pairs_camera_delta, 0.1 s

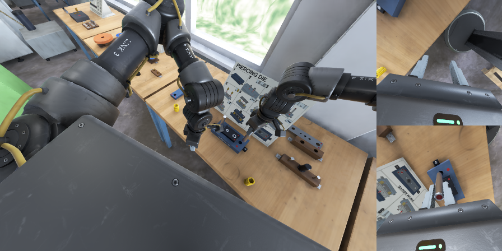R 297 27 588, 0 52 85, -88 40 -25, 19. L 28 76 569, 0 53 85, -28 82 -50, 54. Base. Camera 675, 0 -53 -85

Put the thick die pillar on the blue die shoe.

R: position x=-7 y=+7 z=+14 rotation rx=+0.2 ry=-0.1 rz=+0.1 grip=-19 | L: position x=+0 y=+0 z=+0 | base forward=+0 left=+0 turn_left=+0.0
